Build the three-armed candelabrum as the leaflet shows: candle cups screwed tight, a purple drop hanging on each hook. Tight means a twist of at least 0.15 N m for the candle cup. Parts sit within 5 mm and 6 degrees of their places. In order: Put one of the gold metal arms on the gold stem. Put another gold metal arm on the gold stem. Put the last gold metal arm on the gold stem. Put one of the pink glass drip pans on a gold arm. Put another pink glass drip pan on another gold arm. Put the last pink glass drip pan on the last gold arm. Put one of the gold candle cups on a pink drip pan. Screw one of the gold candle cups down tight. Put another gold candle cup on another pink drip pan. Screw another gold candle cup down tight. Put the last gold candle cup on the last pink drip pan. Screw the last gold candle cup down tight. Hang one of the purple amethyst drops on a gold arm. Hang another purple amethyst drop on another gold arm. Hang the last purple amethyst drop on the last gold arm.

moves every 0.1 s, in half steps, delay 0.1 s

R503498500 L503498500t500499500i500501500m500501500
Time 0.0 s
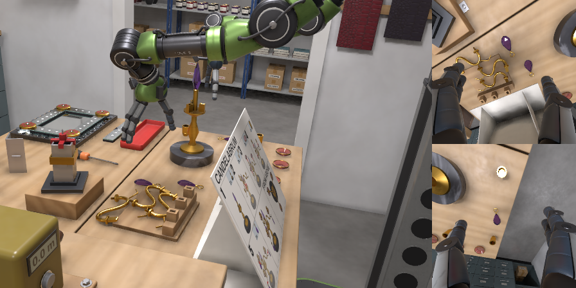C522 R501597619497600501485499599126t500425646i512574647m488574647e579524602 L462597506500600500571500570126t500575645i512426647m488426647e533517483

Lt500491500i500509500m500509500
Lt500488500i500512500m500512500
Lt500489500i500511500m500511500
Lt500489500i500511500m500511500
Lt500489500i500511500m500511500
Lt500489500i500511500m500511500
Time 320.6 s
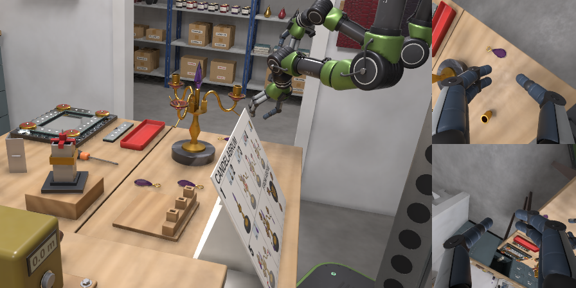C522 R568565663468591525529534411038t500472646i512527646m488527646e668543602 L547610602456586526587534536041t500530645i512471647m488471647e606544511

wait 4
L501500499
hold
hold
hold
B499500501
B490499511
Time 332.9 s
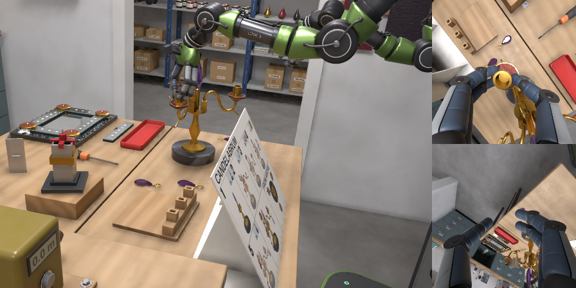C522 R568565635464591519544534417038t500472646i512527646m488527646e678544593 L477579539485595472442514580020t500519645i512483646m488482647e578528513

L507496505488548505500
L508498503490584507500
L511498501495614507500
L510498496501634504500
L507498496503640503500
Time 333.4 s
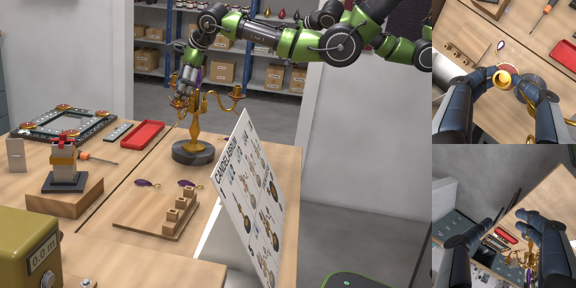C522 R568565635464591519544534417038t500472646i512527646m488527646e678544593 L478579539469592478486518597020t500519644i512482646m488482647e581530509

L504498496503642503500
L502498496503642503500
L500498494503642503500
L500498494503642503500
L500498494503640503500
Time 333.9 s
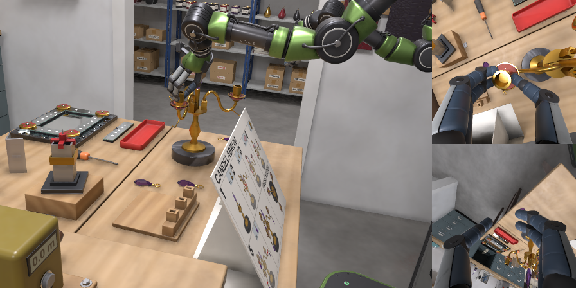C522 R568565635464591519544535417038t500472646i512527646m488527646e678544593 L478580539464592518576518563020t500519644i512482646m488481647e569522505

L500498494500634503500
L502496496501598501500
hold
hold
L506496500497504500500
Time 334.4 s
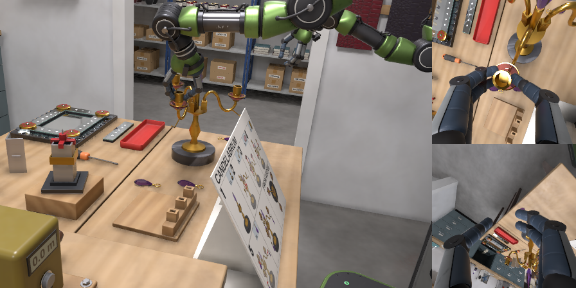C522 R568565635464591519544534417038t500472646i512527646m488527646e678544593 L478580539485591540598518496020t500519644i512482646m488481647e554507506

hold
hold
L503498500500494500500t500495498i500504499m500506498
L504498502500482500500t500498500i500502500m500502500
L505498503500448500500t500501500i500499500m500499500
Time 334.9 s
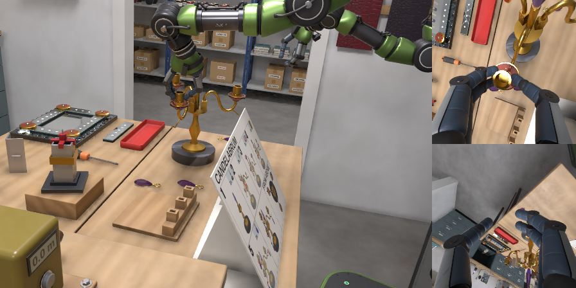C522 R568565635464591519544534417038t500472646i512527646m488527646e678544593 L478580539484591538598518497020t500519644i512482646m488481647e554508506

L507496505499414499500t500502500i500497500m500498500
L508498506499388499500t500503500i500496500m500496500
L507496507500376497500
L507496507500372497500m500498500
L504496507500372497500i500498500m500498500
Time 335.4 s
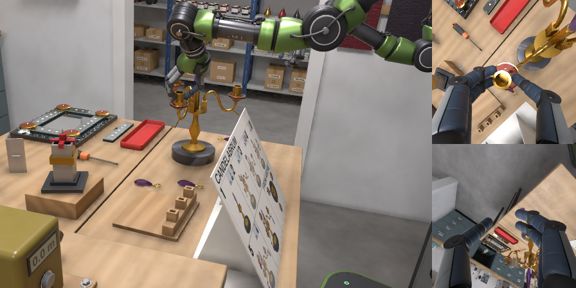C522 R568565635464591519544535417038t500472646i512527646m488527646e678544593 L478579539464592516573517566028t500523645i512478647m488477647e571524505

L504498507500372497500t500501501
L501498507500374497500
L501498507500374500500i500499500
L500498506499374499500t500501500
L500498506499372499500
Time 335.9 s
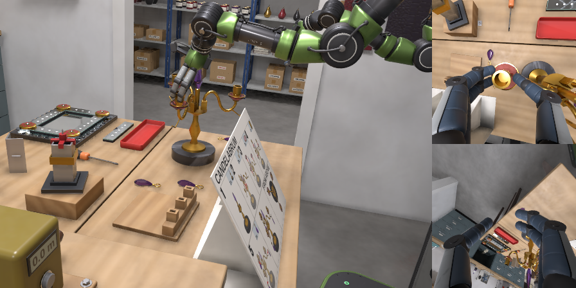C522 R568565635464591519544534417038t500472646i512527646m488527646e678544593 L478579540466593484502518598030t500524646i512477647m488476647e581530510

L498498504499372499500
L496498504499372499500
L494496503499380501500
L496496501499414501500
hold
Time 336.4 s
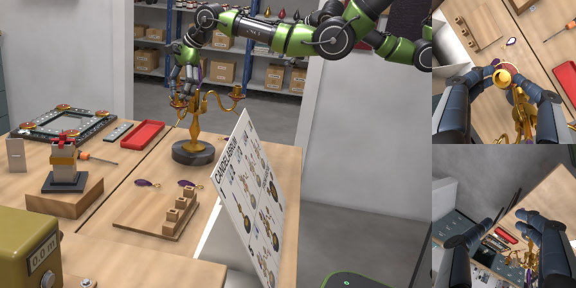C522 R568565635464591519544534417038t500472646i512527646m488527646e678544593 L477579540493593463424519562031t500525646i512477647m488476647e574524518

hold
hold
hold
hold
hold
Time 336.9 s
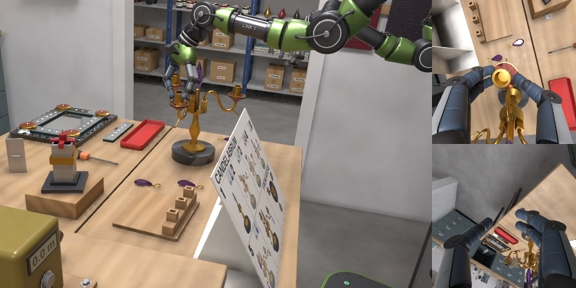C522 R568565635464591519544535417038t500472646i512527646m488527646e678544593 L477579540497593462417519552031t500525646i512477647m488476647e574523519

Lt500496500i500504500m500505500
L503498500500502500500t500495500i500505500m500506500
L503498500500508500500t500495500i500505500
L506498500500520500500i500501500m500502500
L507498499501560501500t500498499i500502499m500502499
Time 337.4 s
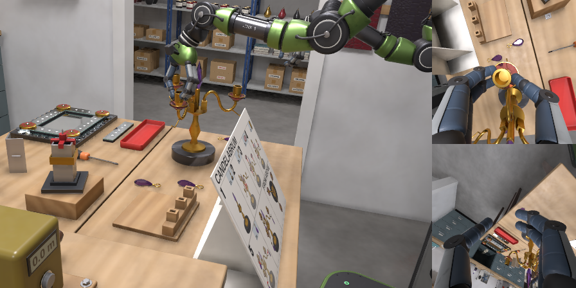C522 R568565635464591519544534417038t500472646i512527646m488527646e678544593 L477579540496593463419519556023t500520646i512479647m488481647e574524518

L509498498501600501500t500494498i500505498m500505498
L510498496501632504500t500492497i500508498m500506498
L509498495501644504500t500492497i500508498m500506498
L507498496504648504500t500491497i500508498m500507498
L504498496504648504500
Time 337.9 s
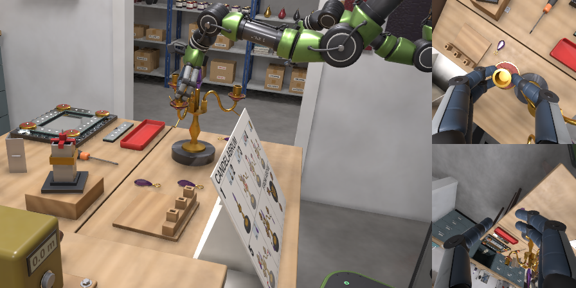C522 R568565635464591519544534417038t500472646i512527646m488527646e678544593 L478580540466592483500518598021t500519645i512480647m488483646e581530510

L503498495503648503500m500506498
L503498495503648503500
L502498493501648501500
L502498493503648500500
L500498494501644501500
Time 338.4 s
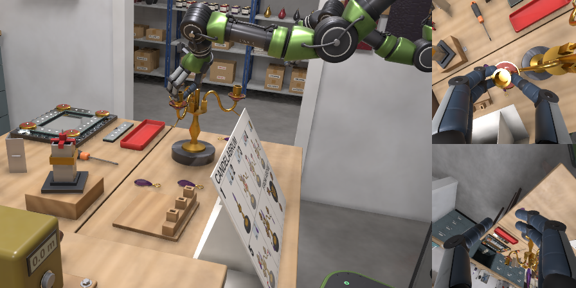C522 R568565635464591519544535417038t500472646i512527646m488527646e677543593 L478580539464591520580519557020t500519645i512480647m488482646e570523505

L500498494501636501500
L503498497500602500500
L507496499499558499500
hold
L507498502499506499500
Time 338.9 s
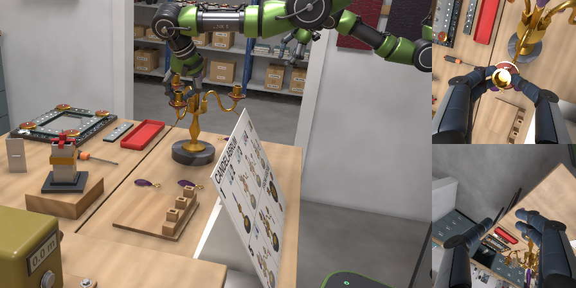C522 R568565635464591519544534417038t500472646i512527646m488527646e678544593 L478580539484591539598519497020t500518645i512480647m488482646e554508506

hold
hold
hold
L507498502497494500500t500495499i500505499m500504499
L507498502499482499500t500499500i500501500m500501500
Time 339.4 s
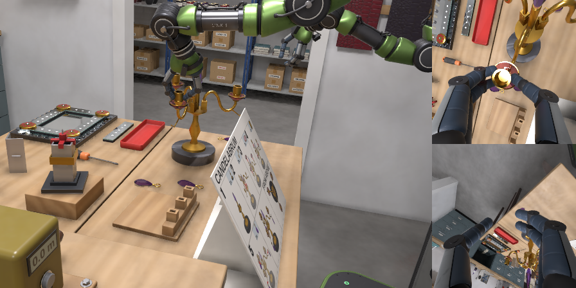C522 R568565635464591519544535417038t500472646i512527646m488527646e678544593 L478579539484591539598519497021t500519645i512480647m488482646e554507506

L507498505499448499500t500501500i500499500m500499500
L508498506497412497500t500503500i500497500m500498500
L508498506497386497500t500503500i500496500m500497500
L508496506499376496500i500497500
L507496507500372497500
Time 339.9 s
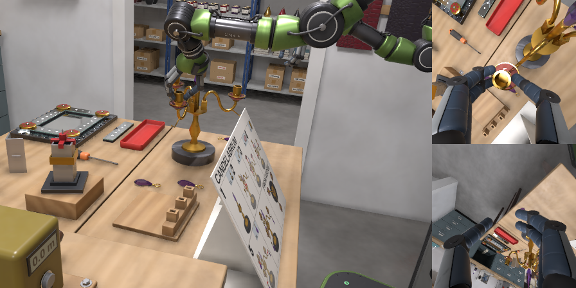C522 R568565635464591519544534417038t500472646i512527646m488527646e678544593 L478579539467592522584518551027t500522645i512477647m488479647e568521505

L507498507500372497500t500502500m500498500
L504498507500372497500
L501498507500374497500
L500498506501374499500
L500498506500374500500t500501500
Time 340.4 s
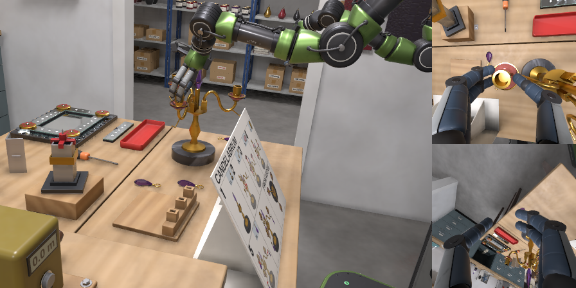C522 R568565635464591519544534417038t500472646i512527646m488527646e678544593 L478580540465593487511517598030t500524645i512476647m488477647e580530508

L500498506499372499500
L498498504499372499500
L496498504499372499500
L494498503497380500500
L496496501499414501500
